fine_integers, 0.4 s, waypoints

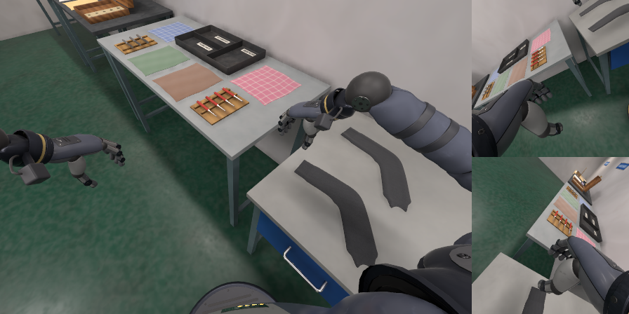R 481 -259 1032, 0 0 -100, 86 50 0, 60, tips 15 9 125, 21 84 125, 4 84 125, -13 85 121, -28 87 109. L 468 240 1033, 0 0 -100, -71 70 0, 60, tips 15 -9 125, 21 -84 125, 4 -84 125, -13 -85 122, -27 -86 109. Base. Head -12 52. Camera 125 -14 1454, 60 -13 -79, -21 -98 0
48105,-25895,103185,-15643,-27231,-12,6003,1493,914,12452,2114,8410,12516,393,8424,12549,-1276,8484,12126,-2754,8718,10913,46802,24050,103265,12119,-28944,43,5984,1498,-946,12451,2079,-8436,12482,414,-8425,12504,-1256,-8472,12157,-2744,-8650,10941,0,0,0,-2085,9066

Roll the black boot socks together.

48039,-25995,103200,-15644,-27234,-28,5999,1499,922,12454,2110,8427,12516,397,8430,12547,-1273,8501,12127,-2760,8655,10916,46760,23898,103287,12125,-28956,38,6014,1506,-907,12449,2077,-8453,12483,417,-8434,12502,-1251,-8456,12147,-2705,-8660,10914,3441,-431,-2576,-2070,9062
